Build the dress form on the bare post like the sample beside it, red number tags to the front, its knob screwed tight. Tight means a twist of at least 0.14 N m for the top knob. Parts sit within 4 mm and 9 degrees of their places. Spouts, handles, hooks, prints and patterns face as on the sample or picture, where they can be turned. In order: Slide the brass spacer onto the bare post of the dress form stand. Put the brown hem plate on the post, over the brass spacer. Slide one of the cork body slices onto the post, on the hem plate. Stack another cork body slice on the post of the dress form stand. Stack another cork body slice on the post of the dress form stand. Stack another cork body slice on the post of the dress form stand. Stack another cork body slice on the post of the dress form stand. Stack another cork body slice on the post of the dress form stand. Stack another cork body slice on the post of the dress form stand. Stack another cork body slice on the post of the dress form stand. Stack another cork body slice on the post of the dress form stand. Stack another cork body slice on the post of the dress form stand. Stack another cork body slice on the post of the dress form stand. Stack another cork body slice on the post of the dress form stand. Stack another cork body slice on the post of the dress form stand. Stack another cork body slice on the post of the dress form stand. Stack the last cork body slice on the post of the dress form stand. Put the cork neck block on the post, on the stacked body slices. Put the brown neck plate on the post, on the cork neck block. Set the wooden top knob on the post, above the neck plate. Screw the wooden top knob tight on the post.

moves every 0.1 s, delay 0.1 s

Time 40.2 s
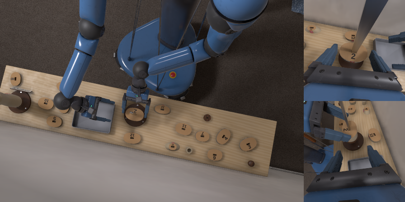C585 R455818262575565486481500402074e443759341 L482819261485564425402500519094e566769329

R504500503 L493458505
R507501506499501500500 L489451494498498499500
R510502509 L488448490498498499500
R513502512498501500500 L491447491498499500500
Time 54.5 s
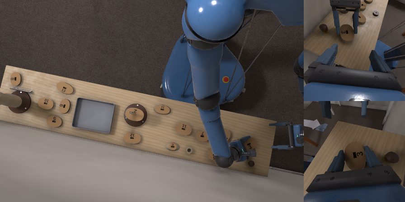C585 R623839226572565525533499406059e554760274 L644830236423564494492500600094e655767308

R483478504492505497500
R473479505489507496500
R466479507486508495500
R464479507485509495500
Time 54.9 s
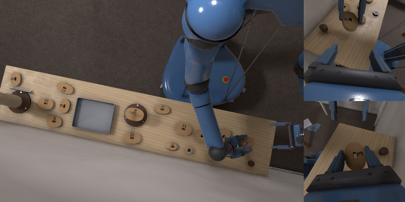C585 R614829228576564510525486404059e545767291 L644829237423564494492500600094e655767308

R465480507485509496500
R468481506486509496500
R475485504489507496500
R483490503492505498500
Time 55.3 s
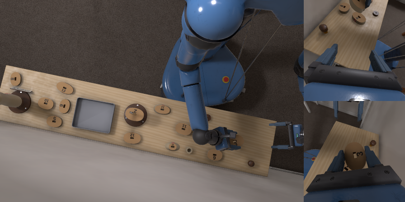C585 R599821231580559487511464407059e537770313 L644829237423564494492500600094e655767308

R492495501
R497499500
hold
hold
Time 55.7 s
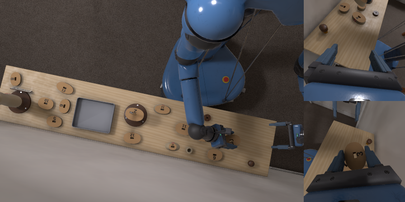C585 R596819231580557482508459409059e536770319 L644829237423564494492500600094e655767308

hold
B499502494
B498505483
B496508470
B494511459
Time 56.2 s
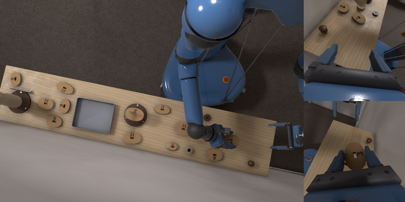C585 R594819231580557480506460409059e537770321 L642829236423564496494500600094e655767307

B493513449
R500499501499500500500 B492515441
B491517434
B491519429
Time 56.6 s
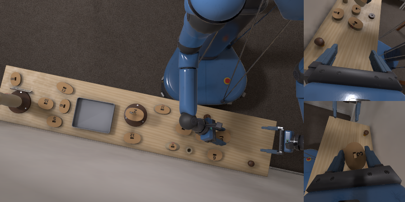C585 R583819235576557468492459409059e539770332 L631829232423564507509500600094e654767301

B491520425
B490520424
B490519425
B491518428
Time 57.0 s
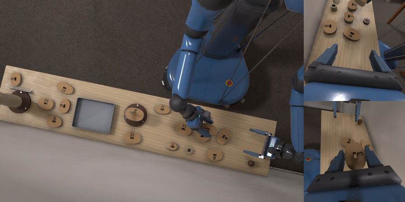C585 R567819244567557452472459413059e547770349 L614829231427564524531500595094e652767292

R500500500 B492517434
B492515441
B493513449
B495511459
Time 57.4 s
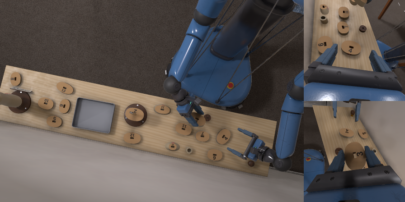C585 R555819255555557439455459421059e556770362 L598829232434564539550500587094e647767285

B496508471
B497504483
hold
hold
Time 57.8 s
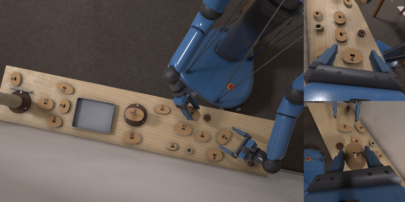C585 R551819261549557434448459425059e562770367 L591829234437564545558500582094e645767282

hold
hold
hold
R498496494498502501500
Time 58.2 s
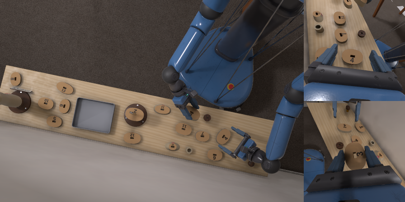C585 R550819261549557434447459426059e562770367 L590829234438564545558500581094e645767282

R495492486495504501500
R491486477492507502500
R487480469489510502500
R486475466488512502500
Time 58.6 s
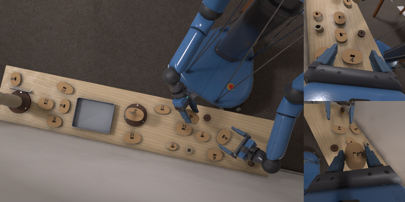C585 R548816255544553427444453432059e561770366 L590829234437564545558500581094e645767282

R485473467487513502500
R485471469486514502500
R484470471487514501500
R484469474487513500500
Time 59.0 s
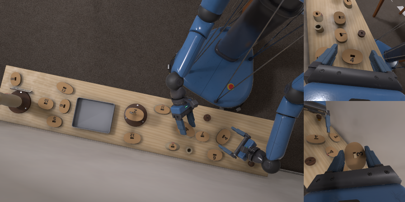C585 R542804240527538412434440454059e559770364 L590829234437564545558500581094e645767282

R484469476487513500500
R484469479488514499500
R485468482488514498500
R485468485487514498500
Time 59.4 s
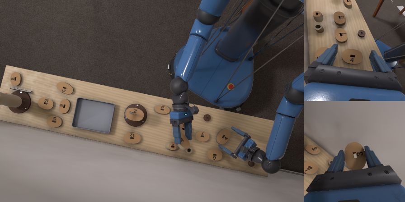C585 R535791229508520402427435480059e558770361 L590829234438564545558500581094e645767282

R484469487488514498500
R484470490489514497500
R484471492488514496500
R485472495488514496500
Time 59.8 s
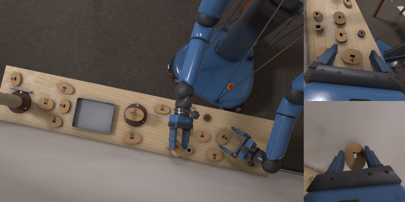C585 R528777223488502401423437508059e557770358 L590829234437564545558500581094e645767282

R486473498489514496500
R486475501490514495500
R486477503490514495500
R486480505490515494500
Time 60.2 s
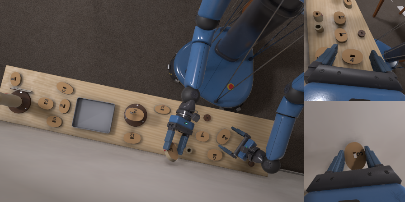C585 R522765222466488407423446535059e557770355 L590829234437564545558500581094e645767282

R487482507491515493500
R489484509491514493500
R489486511492514493500
R490489513492515493500
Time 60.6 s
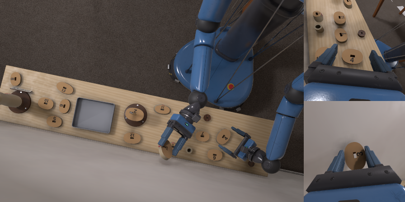C585 R516757224445480419429460558059e557770352 L590829234437564545558500581094e645767282

R491491514492515492500
R490493515493515491500
R488496516494515491500
R487498516495515491500
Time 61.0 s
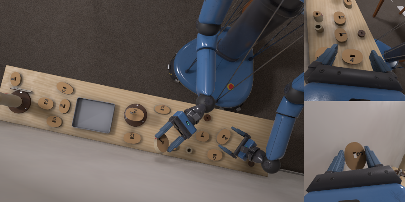C585 R511753231426480436440476576059e558769348 L590829234437564545558500581094e645767282

R486499516495515490500
R485501517496515490500
R484502517496515489500
R482503516497514489500
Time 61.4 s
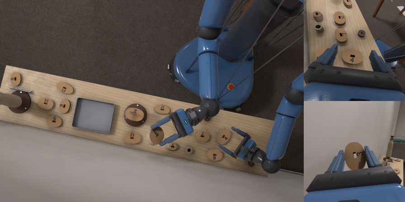C585 R506753237413487453454488588059e558768344 L590829234437564545558500581094e645767282

R481504515498514489500
R480505515498514488500
R480505515498514487500
R480505515498513487500
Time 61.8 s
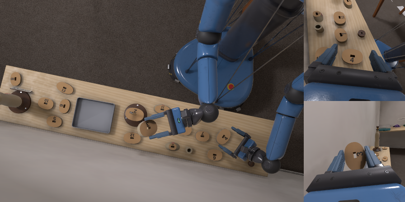C585 R497755244403503476475499597059e557767337 L590829234437564545558500581094e645767282

R480506514498513487500
R483506513499512486500
R485506513499512486500
R487506513499511486500
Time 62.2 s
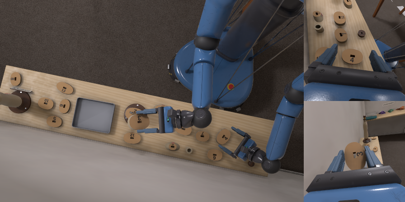C585 R488758250403523494495504600059e554765331 L590829234437564545558500581094e645767282

R489506512499510485500
R490505512499510484500
R492504511500510484500
R495503509500509485500
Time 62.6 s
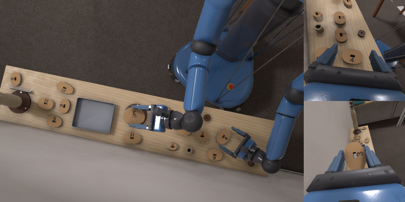C585 R483761256411544509513505599059e550762324 L590829234437564545558500581094e645767282

R497502508499507486500
R498501507499505489500
R499500505500504492500
hold
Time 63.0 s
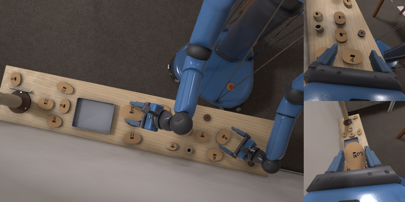C585 R481762259423562518524501597059e546759319 L590830234437564545558500581094e645767282

hold
hold
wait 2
R499499500
R498499501
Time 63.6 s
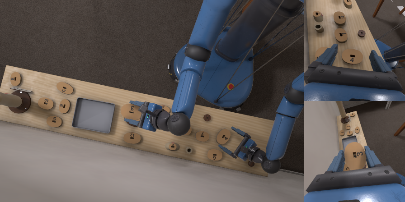C585 R481762260426564520526500597059e545758318 L590829234437564545558500581094e645767282

R499500501
hold
hold
hold
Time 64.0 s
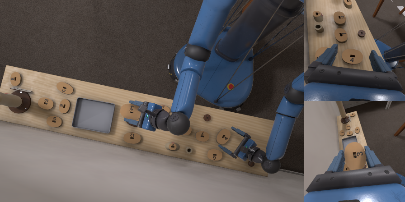C585 R480762260426564520526500597059e545758318 L590829234437564545558500581094e645767282

R499504500
R498508499
R498512500
R499514500
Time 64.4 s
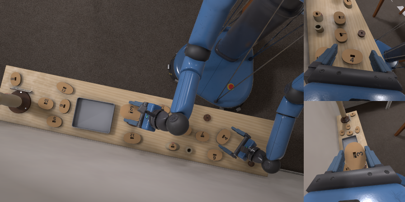C585 R480764260426564520526500597059e545758318 L590829234437564545558500581094e645767282

R500517500
R500520501 L500501500
R500524501 L499508502
R500527500 L497515503
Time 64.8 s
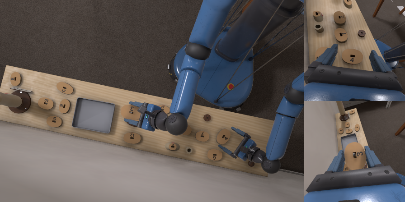C585 R479773260426564520526500597059e546760320 L590830234437564545558500581094e645767282

R500536500 L497522503
R500545500 L497524502
R500550500 L499520502
R501552500 L500514501499501500468
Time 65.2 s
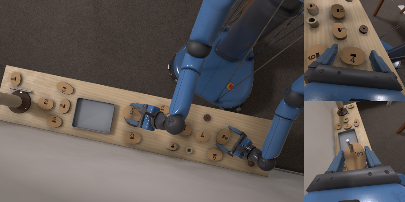C585 R479790260426564520526500597059e546761324 L589840236437564545558500581094e644766279

R501551500 L500507500
R501547500
R500538500
R500529500
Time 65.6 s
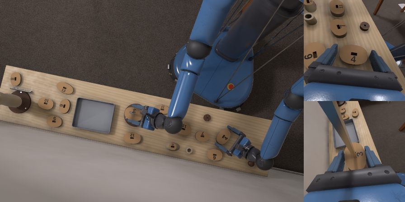C585 R480812260426564520526500597059e547761324 L589842236438564545559500581089e643765276

R501519501
R501510500500500499512
R500504500
hold
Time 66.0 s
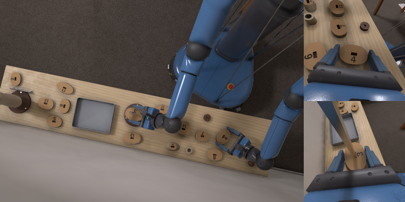C585 R480819260426564520526500597059e546760322 L589842236438564545559500581082e643765277

hold
hold
L500500500
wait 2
R507495498 L500492500
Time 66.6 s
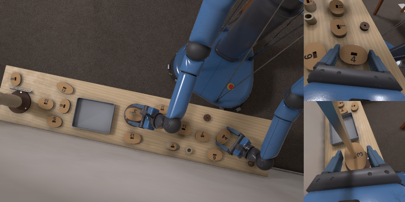C585 R480819260426564520526499597071e546760322 L589842236438564545559500581082e643765276

R514489497 L498484500
R520485501499499502500 L491480498497499503500
R523483508498498503523 L483481496494498506500
R521485523496497506500 L474484494491498509500
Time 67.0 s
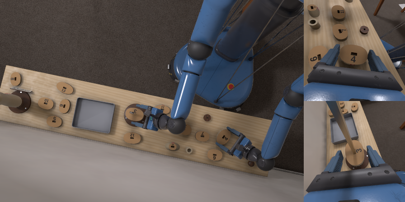C585 R485815259425564519525500597071e548762324 L587837235437564543558503581082e644766280

R515486536495496508500 L467487492488497511500
R510484544494496509500 L463486491487496512500
R506479545494496510500 L463484492487496512500
R497474542493495512500 L463481493487495513500
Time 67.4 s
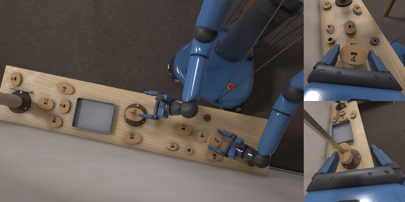C585 R492808273419557510519510598094e555769345 L574830231426560530553525581082e643767284

R487471534492494513500 L464479493488494513500
R475471522492494514500 L466477494488494513500
R464474509492493515500 L467474495488494513500
R455480498494491514500 L468472496489493513500
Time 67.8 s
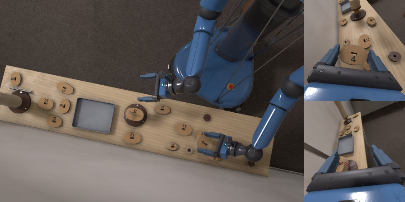C585 R487796287409542497507524597094e560770367 L558821228414549513540549578082e642768289

R450485491496490513500 L469471497490492514500
R449488488497489513500 L471468497490491514500
R451489487498488513500 L474467499491491513500
R456491487500487512500 L478465500492490513500
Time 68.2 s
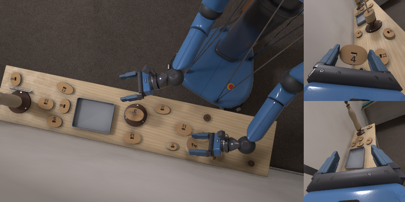C585 R469790285405525483491531595094e561770366 L546810227406534498523565572082e643769293

R463493488502486511500 L480463500493489513500
R472496488504484510500 L484463500495488513500
R479500487505484508500 L487463499496487512500
R486506486506484505500 L491463497498486511500
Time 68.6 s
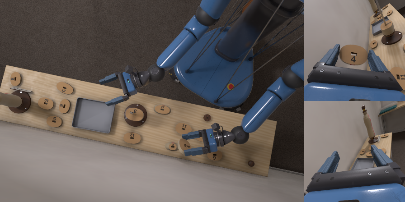C585 R450786278408507461464525590094e557770360 L535793226403513477495576565082e644769298

R492510485508484503500 L494463496500485511500
R498514485509484502500 L498465495501485511500
R502516486509484501500 L501467494503485510500
R506521488510485499500 L504469493505485509500
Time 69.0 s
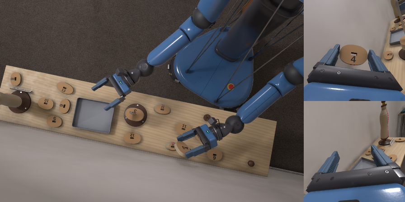C585 R446790272420508440441513580094e553770357 L532777225410497456468573560082e646770302

R508525490511486497500 L506470492506485508500
R508528493512487495500 L508472491507485508500
R508531497513488494500 L509474491509486508500
R509533501514490493500 L510477492510487507500
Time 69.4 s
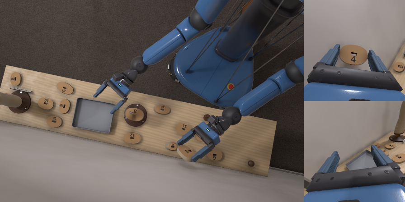C585 R449800267435521427426503567094e551770356 L535764221423491437446563556082e647770303

R509533505514491492500 L511479493511487507500
R510533509513491492500 L512482495512488507500
R510533512513492491500 L512486499512489506500
R509532514514494491500 L512490502513489505500
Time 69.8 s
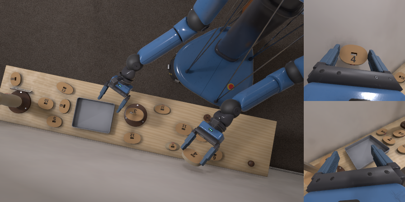C585 R453815269450542425417499555094e548769355 L540755218438495422429546554082e645770303

R508529515513496492500 L512493504515490505500
R506522513510497493500 L512496508516491504500
R504514510507498495500 L511499511516492503500
R502506505 L510501515516493502500
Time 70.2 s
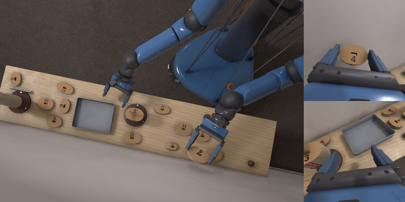C585 R456827275460560431413499549094e546769354 L544752220449507414420531551082e644770303

L510503518517495501500
R501500500 L509505521518496500500
L509507525518497499500
L509508529518498498500
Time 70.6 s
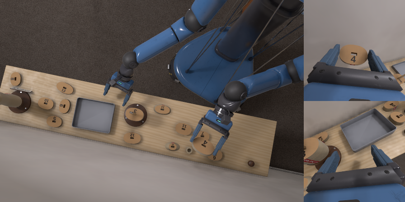C585 R457829277463564433412500548094e546769354 L549754228457531415414514549082e643770303

L509508531518499497500
L509507532517500496500
L509506532516501496500
L508505525512501497500
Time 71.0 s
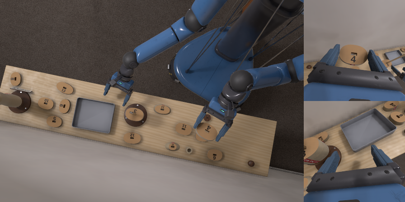C585 R457829277463564433412500548094e546769354 L553757242459553426413504550082e641769303

L505503517508501497500
L503502508
hold
L500500500
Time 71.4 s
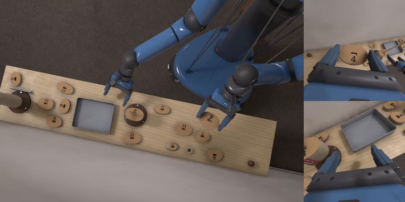C585 R457829277463564433412500548094e546769354 L555758250461564434414500551082e640769303

hold
hold
B501496502
B502489505
B503481508
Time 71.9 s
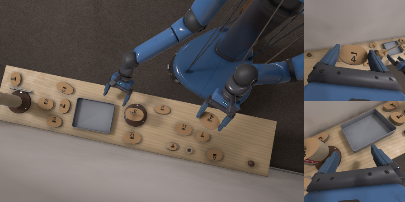C585 R457829276463564433412500548094e545769354 L555758250461564434414500551082e640769303

B505474511
B507467514
B508460517
B509455520
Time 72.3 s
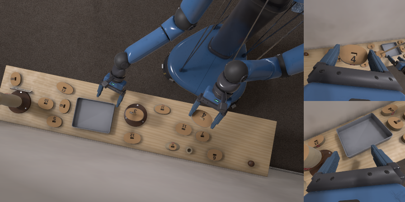C585 R448829275466564431410500545094e535769355 L547758253463564432412500548082e631769308

B510450522
B511446524
B512443525
B512441526
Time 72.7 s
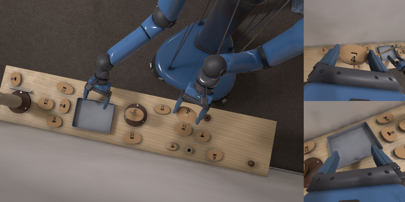C585 R431829271470564429408500538094e514769357 L532758256468564430409500542082e613769316

B512439527
B513438527
B513439527
B513440527
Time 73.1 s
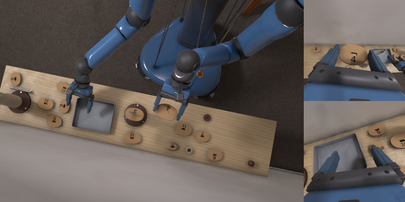C585 R412829265477564427405500530094e487769358 L513758258474564428406500534082e590769325

B512442526
B511445524
B510449522
B509454521
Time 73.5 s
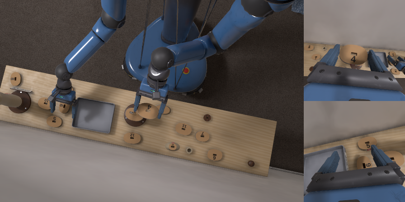C585 R395830257482564425403500523094e462769356 L496759258480564426404501526082e567769331

B508460518
B507466515
B506472512
R501499500 B504479510
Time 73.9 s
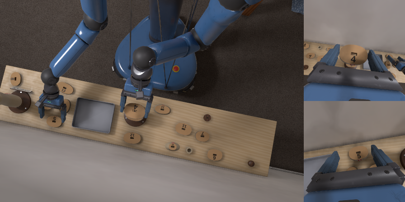C585 R383830252486564424402500518094e445769353 L485759258484564425402501521082e550769335

B502486506
B501494503
hold
hold
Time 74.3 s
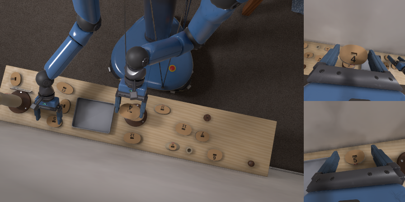C585 R380830250488564424401500516094e438769352 L481759258485564425402501520082e544769336

hold
hold
hold
hold
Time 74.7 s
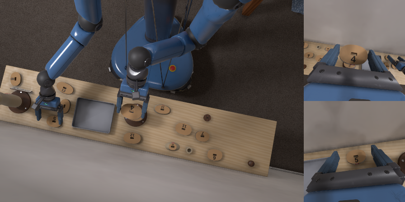C585 R381829250487564424401500516094e439769352 L482759257485564425402500520082e545769336

hold
hold
hold
L501503500
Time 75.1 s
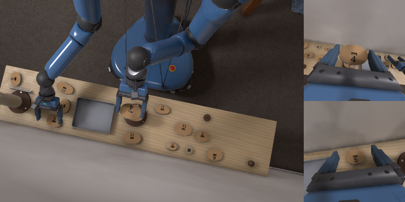C585 R380829250487564424401500516094e438769352 L482759258485564425402500520082e544769336

L501506500
L501508501500499500500
L501507501
L501504500
